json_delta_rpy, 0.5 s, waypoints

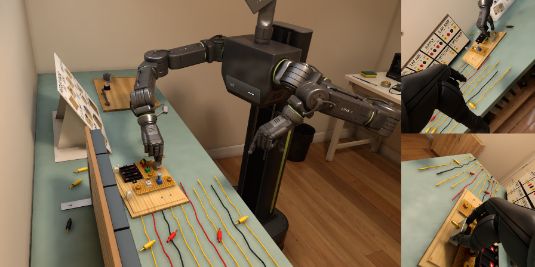R 571 72 59, -1 4 -100, 22 97 4, 8, tips 13 25 104, 15 53 105, 5 38 53, -9 36 47, -18 35 43. L 379 361 181, 0 0 -100, -91 42 0, 60, tips 13 11 103, 13 -88 104, 5 -36 62, -9 -33 56, -18 -33 51. Base. Camera 1073 869 679, -57 -66 -48, -78 62 8

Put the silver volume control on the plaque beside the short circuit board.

{"right": {"position": {"x": 1.1, "y": -0.6, "z": -5.8}, "rotation": {"roll": -0.5, "pitch": -0.1, "yaw": 0.0}, "grip": 0.00, "thumb": {"thumb_x": 4.0, "thumb_y": 22.0, "thumb_z": -8.0}, "index": {"index_x": 1.6, "index_y": -20.8, "index_z": -8.8}, "middle": {"middle_x": 0.0, "middle_y": 0.1, "middle_z": 0.0}, "ring": {"ring_x": -0.2, "ring_y": 0.2, "ring_z": 0.0}, "little": {"little_x": 0.3, "little_y": 0.0, "little_z": -0.1}}, "left": {"position": {"x": 0.0, "y": -0.1, "z": 0.0}, "thumb": {"thumb_x": 0.6, "thumb_y": -0.7, "thumb_z": 0.3}, "index": {"index_x": 0.0, "index_y": -1.3, "index_z": -0.5}, "middle": {"middle_x": 0.1, "middle_y": 0.2, "middle_z": 0.5}, "ring": {"ring_x": 0.3, "ring_y": 0.0, "ring_z": 0.3}, "little": {"little_x": 0.2, "little_y": 0.0, "little_z": -0.1}}, "base": {"forward": 0.0, "left": 0.1, "turn_left": 0.0}}
